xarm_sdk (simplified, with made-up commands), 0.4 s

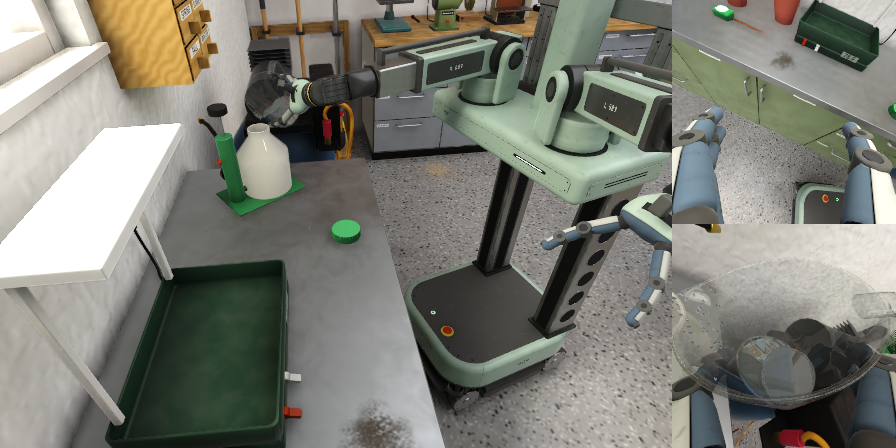R 662 -308 1119, 42 -84 -33, -43 -51 74, 109, tips 0 -67 146, 12 60 147, -12 58 147. L 416 540 1102, 74 -4 -68, 7 -99 14, 126, tips 0 75 145, 12 -74 147, -12 -74 147. Camera 896 791 1537, -27 -74 -62, -93 37 -4
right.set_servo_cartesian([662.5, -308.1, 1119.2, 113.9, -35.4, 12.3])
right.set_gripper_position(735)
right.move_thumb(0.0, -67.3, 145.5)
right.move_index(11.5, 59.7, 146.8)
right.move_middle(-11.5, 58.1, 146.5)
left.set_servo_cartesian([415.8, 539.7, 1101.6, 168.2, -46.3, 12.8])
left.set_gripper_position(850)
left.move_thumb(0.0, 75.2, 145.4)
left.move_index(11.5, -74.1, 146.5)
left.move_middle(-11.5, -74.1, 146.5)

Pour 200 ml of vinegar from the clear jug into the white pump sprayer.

right.set_servo_cartesian([662.3, -307.9, 1119.8, 113.8, -35.4, 12.3])
right.set_gripper_position(637)
right.move_thumb(0.0, -23.5, 145.5)
right.move_index(11.5, 27.8, 147.2)
right.move_middle(-11.5, 26.9, 145.1)
left.set_servo_cartesian([415.6, 539.9, 1101.6, 168.3, -46.3, 12.8])
